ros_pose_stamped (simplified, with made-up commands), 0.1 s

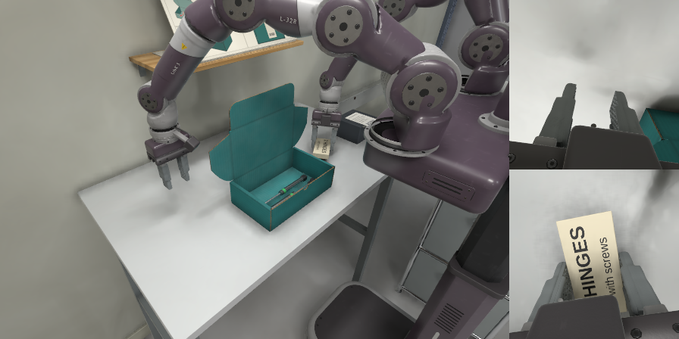R 398 -67 930, -13 21 -97, 85 52 0, 54. L 474 464 1013, -2 0 -100, 1 -100 0, 40. Base. Camera -114 715 1466, 61 -54 -58, -67 -74 -2
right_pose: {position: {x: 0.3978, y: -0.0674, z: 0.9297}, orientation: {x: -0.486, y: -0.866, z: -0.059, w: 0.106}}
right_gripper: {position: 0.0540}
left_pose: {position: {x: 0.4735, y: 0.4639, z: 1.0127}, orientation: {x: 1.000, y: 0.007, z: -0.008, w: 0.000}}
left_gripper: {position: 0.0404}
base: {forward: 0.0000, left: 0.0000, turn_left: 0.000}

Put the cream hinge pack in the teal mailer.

right_pose: {position: {x: 0.3737, y: -0.0550, z: 0.9719}, orientation: {x: -0.526, y: -0.841, z: -0.067, w: 0.105}}
right_gripper: {position: 0.0490}
left_pose: {position: {x: 0.4727, y: 0.4640, z: 1.0132}, orientation: {x: 1.000, y: 0.007, z: -0.007, w: 0.000}}
base: {forward: 0.0002, left: 0.0000, turn_left: 0.000}
